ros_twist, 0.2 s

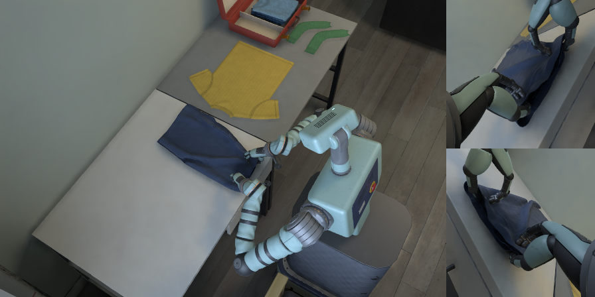R 462 -34 147, 16 6 -99, 93 34 17, 21, tips 14 27 102, 18 58 104, 3 64 104. L 462 95 148, 16 -7 -99, -93 33 -17, 17, tips 14 -30 101, 17 -56 103, 4 -62 104. Base. Camera -47 842 1955, 31 -41 -86, -85 -53 -6

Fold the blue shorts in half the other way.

right_twist: {linear: {x: 0.002, y: 0.003, z: -0.004}, angular: {x: 0.00, y: 0.00, z: 0.00}}
right_gripper: {position: 0.041}
right_thumb: {thumb_x: -0.011, thumb_y: -0.146, thumb_z: 0.043}
right_index: {index_x: 0.000, index_y: 0.082, index_z: 0.018}
right_middle: {middle_x: 0.000, middle_y: 0.036, middle_z: 0.009}
left_twist: {linear: {x: 0.000, y: -0.001, z: -0.005}, angular: {x: 0.00, y: 0.00, z: 0.00}}
left_gripper: {position: 0.004}
left_thumb: {thumb_x: -0.003, thumb_y: 0.036, thumb_z: 0.020}
left_index: {index_x: 0.004, index_y: -0.011, index_z: 0.006}
left_middle: {middle_x: 0.000, middle_y: 0.008, middle_z: 0.001}
cmd_vel: {linear: {x: 0.000, y: 0.000}, angular: {z: 0.00}}
